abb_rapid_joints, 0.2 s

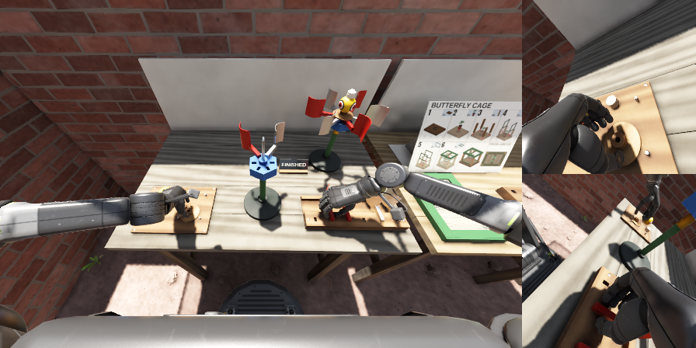R joints 59 69 -81 105 109 -54 -67, 356 -253 51, 0 0 -100, 1 100 0, 24, tips 15 27 124, 21 66 125, 4 66 125, -12 67 121, -28 69 109. L joints 78 67 -112 129 24 -68 105, 379 269 55, 3 -9 -100, -94 -33 0, 46, tips 15 -16 124, 21 -77 125, 4 -77 126, -12 -78 122, -28 -80 109. Torso joints 374. Base. Head 0 50. Camera 69 0 612, 64 0 -77, 0 -100 0
T_ROB_R: MoveAbsJ [58.7,68.7,-80.8,105.3,109.0,-54.0,-67.5], vmax, fine, tool0;
T_ROB_R: g_MoveTo 23.9;
T_ROB_R: Set_thumb [15.2,27.1,124.3];
T_ROB_R: Set_index [20.7,66.3,125.3];
T_ROB_R: Set_middle [3.6,65.7,125.4];
T_ROB_R: Set_ring [-12.5,66.6,121.4];
T_ROB_R: Set_little [-27.7,68.8,109.4];
T_ROB_L: MoveAbsJ [77.7,67.1,-111.6,129.5,23.6,-67.5,104.9], vmax, fine, tool0;
T_ROB_L: g_MoveTo 45.9;
T_ROB_L: Set_thumb [15.0,-16.5,124.1];
T_ROB_L: Set_index [20.6,-77.4,125.1];
T_ROB_L: Set_middle [4.2,-77.4,125.6];
T_ROB_L: Set_ring [-12.1,-77.8,122.0];
T_ROB_L: Set_little [-27.9,-80.2,108.8];
Set_torso [374.1];
Set_base [0.0,0.0,0.0];
Set_head [0.0,49.9];

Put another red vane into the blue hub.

T_ROB_R: MoveAbsJ [58.0,68.3,-80.9,104.6,108.8,-53.4,-68.1], vmax, fine, tool0;
T_ROB_R: g_MoveTo 15.8;
T_ROB_R: Set_thumb [15.2,31.1,124.3];
T_ROB_R: Set_index [20.7,61.3,125.3];
T_ROB_R: Set_middle [3.6,60.7,125.4];
T_ROB_R: Set_ring [-12.5,61.6,121.4];
T_ROB_R: Set_little [-27.7,62.8,109.4];
T_ROB_L: Set_thumb [15.1,-16.2,124.2];
T_ROB_L: Set_index [20.6,-77.6,125.2];
T_ROB_L: Set_middle [3.4,-77.2,124.9];
T_ROB_L: Set_ring [-12.1,-77.6,122.0];
Set_base [0.0,0.1,0.0];
